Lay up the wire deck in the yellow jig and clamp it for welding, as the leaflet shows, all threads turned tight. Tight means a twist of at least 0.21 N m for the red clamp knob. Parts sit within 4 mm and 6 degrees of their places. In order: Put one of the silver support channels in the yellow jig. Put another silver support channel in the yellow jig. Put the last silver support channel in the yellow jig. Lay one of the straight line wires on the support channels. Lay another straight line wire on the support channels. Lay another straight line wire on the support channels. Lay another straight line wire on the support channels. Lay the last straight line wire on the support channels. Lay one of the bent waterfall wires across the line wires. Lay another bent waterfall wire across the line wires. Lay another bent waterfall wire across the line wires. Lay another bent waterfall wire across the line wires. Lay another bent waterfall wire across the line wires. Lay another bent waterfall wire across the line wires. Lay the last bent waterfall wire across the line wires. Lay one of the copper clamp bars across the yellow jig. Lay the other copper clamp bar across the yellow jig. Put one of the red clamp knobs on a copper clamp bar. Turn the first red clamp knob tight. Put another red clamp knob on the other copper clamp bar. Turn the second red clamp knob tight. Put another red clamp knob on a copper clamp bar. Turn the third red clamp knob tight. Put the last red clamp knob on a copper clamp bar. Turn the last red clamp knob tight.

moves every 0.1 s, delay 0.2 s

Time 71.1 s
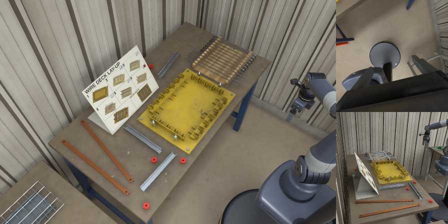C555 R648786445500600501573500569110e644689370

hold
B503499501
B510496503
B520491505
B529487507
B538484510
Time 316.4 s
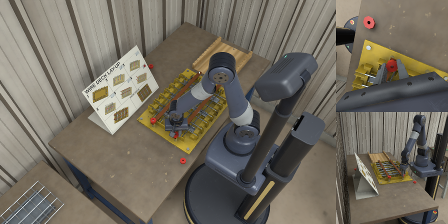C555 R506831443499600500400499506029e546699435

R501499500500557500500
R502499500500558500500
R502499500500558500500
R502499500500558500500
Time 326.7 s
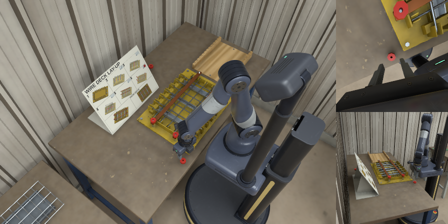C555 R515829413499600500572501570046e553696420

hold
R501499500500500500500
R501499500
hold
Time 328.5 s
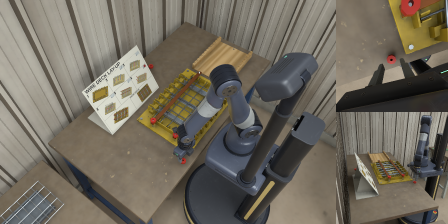C555 R515835413499600500567501574046e547699419

R500516500
R501513500
R501509501500500500460
R501504501500500500460
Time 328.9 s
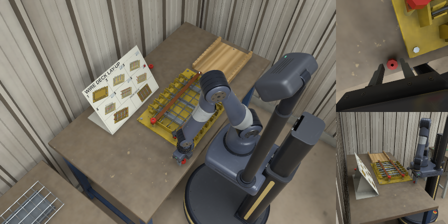C555 R514843412499600500567501574046e538704417

R501501501500500500460
R501500500500500501466
hold
hold
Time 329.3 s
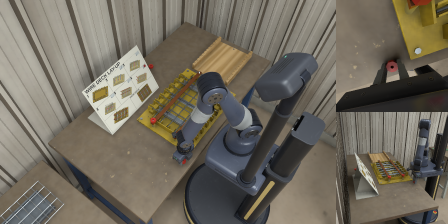C555 R514845412499600500568501574029e536705417

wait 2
R501494501
R501486501500499500500
R502474503500496500500
R504464508500491500500
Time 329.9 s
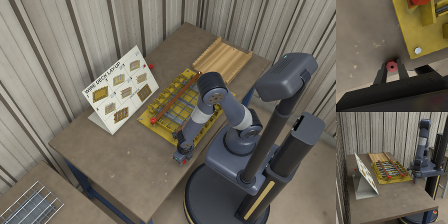C555 R514844412499600500567501574029e537705417

R510458520500486499500
R516459532500482499500
R522466545500478500500
R527477554500475500500
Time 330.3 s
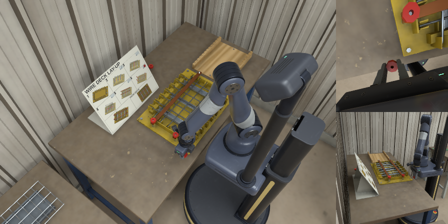C555 R516830416499600500557501582029e553696422

R528488557501472499500
R529494560501469499500
R529498561501468500500
R529500560501468500500
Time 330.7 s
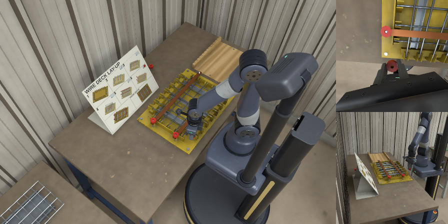C555 R527819438498600499523502597029e573690430

R529501560502467500500
R529501561502466500500
R530501561501466499500
R530500561501466499500
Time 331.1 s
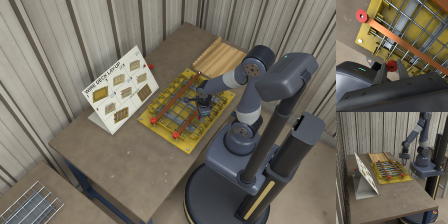C555 R540818464498600499474501597029e577690435

R529500561501467500500
R529501561501468500500
R529502561501470499500
R529502561502472499500
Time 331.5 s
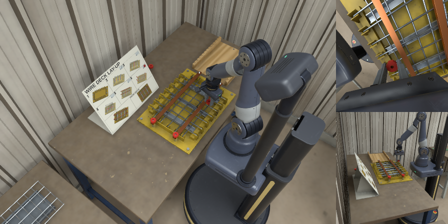C555 R554818490498600499431499572029e577692446

R529503560501475500500
R528505558501478500500
R524508549501483500500
R518510538501488499500
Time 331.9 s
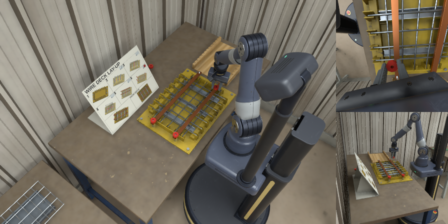C555 R567819516499600500407499537029e579697462

R510513523501493499500
R504514509501496500500
R502510502
R501504500500500500500
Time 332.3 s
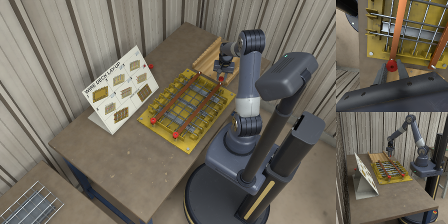C555 R575823532499600500402500519029e581703475

R500500500
hold
hold
hold
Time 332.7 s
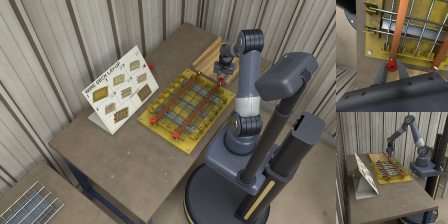C555 R575825533499600500401499517029e581704477

R500500499
hold
hold
R500499499
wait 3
R500503499
R500506498
R500508498501500500500
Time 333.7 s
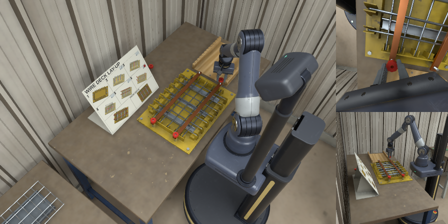C555 R575825533499600500402499517029e581704477

R500508499
R500507499
R500506499
R500503499
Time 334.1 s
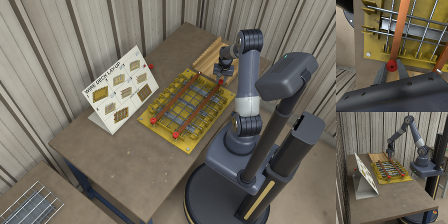C555 R575829532500600501402499517029e581705479

hold
hold
R499501499500518500500
R499501499500538500500
R499501499500548500500
